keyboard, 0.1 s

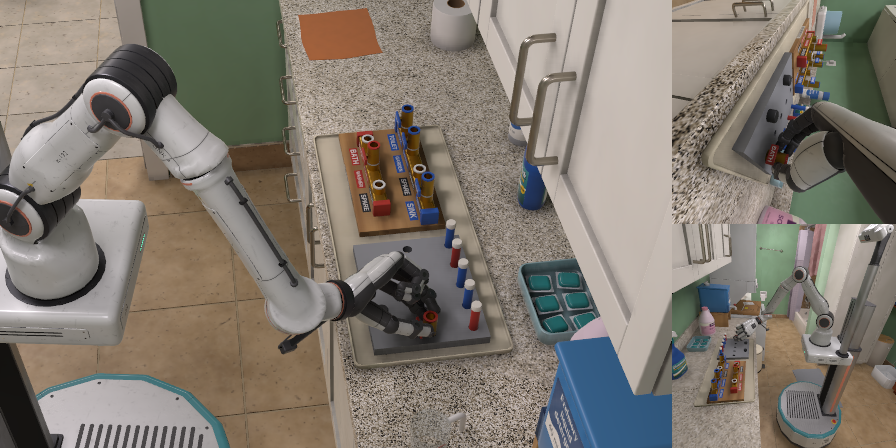R 152 1297 1060, 82 56 -11, 13 0 99, 19, tips 21 47 176, 34 86 178, 9 88 177, -14 57 91, -30 56 82. Camera 1352, 0 71 71, 100 0 0

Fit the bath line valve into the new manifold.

> r1 x15 ring 0 0 -2 little 0 0 -2
